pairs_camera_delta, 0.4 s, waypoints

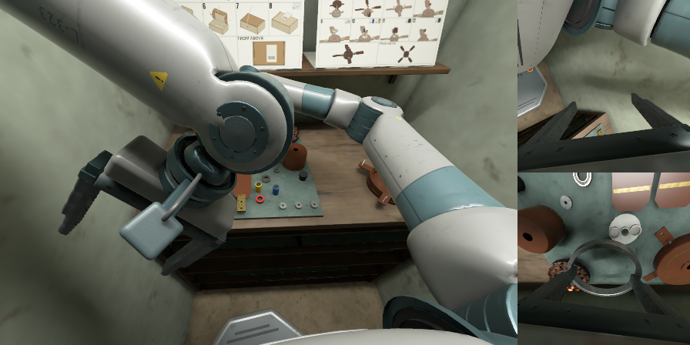R -11 -169 767, 8 29 95, -98 -13 12, 123. L -188 104 267, -70 57 43, -71 -58 -39, 128. Base. Camera 556, 0 -68 -73

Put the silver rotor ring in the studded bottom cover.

R: position x=+118 y=+26 z=-64 rotation rx=-0.3 ry=+0.2 rz=+0.0 grip=+5 | L: position x=+1 y=+0 z=+0 rotation rx=+0.0 ry=+0.0 rz=+0.1 | base forward=+0 left=+0 turn_left=+0.0
